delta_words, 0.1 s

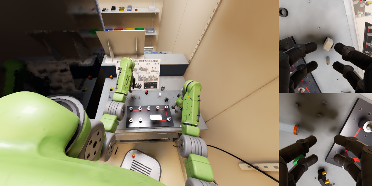R 305 660 348, 0 100 0, -89 0 -46, 28, tips 18 -22 147, 18 22 147, -18 22 146, -18 -22 146. L -78 620 517, 0 100 -1, 31 1 95, 27, tips 18 22 146, 18 -21 146, -18 -21 146, -18 21 146. Base. Camera 761, 0 80 61, 100 0 0

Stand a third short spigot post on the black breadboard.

R right 1 near 1 tipaway 0 open 1t500500500i500500500m500500500r500500500 L right 1 up 1 near 1 tipaway 0 open 1t500499500i500500500m500500500r500500500 B504530477
